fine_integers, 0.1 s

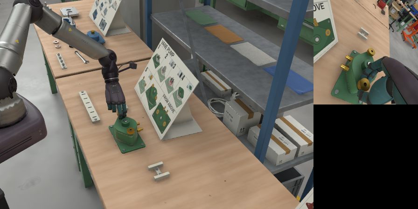R 502 -29 84, 1 0 -100, -51 -86 0, 22, tips 15 27 124, 24 64 125, 6 64 125, -10 42 56, -22 42 51. Base. Camera -226 -866 927, 61 53 -59, 66 -75 1
50248,-2938,8391,-30306,8221,-84,2181,1522,2684,12391,2408,6356,12534,614,6374,12481,-995,4217,5604,-2188,4226,5084,0,0,0

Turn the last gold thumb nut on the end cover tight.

50348,-2863,8422,-26717,16487,46,723,1727,4400,11902,2269,5546,12257,599,5774,12261,-1041,4166,5666,-2154,4227,5071,-16,13,3
